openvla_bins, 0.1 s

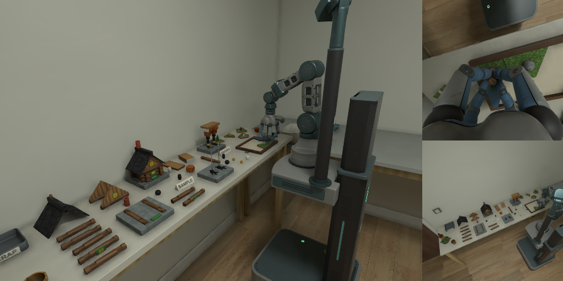R 366 -15 1556, 3 94 34, -99 -2 15, 14, tips 0 -17 157, 16 0 158, 0 16 158, -17 0 157. Base. Camera 562, -4 -94 -34

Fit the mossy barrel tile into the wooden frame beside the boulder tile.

128 128 128 128 128 128 28 128 126 128 130 128 128 128 129 128 127 128 128 128 128 128
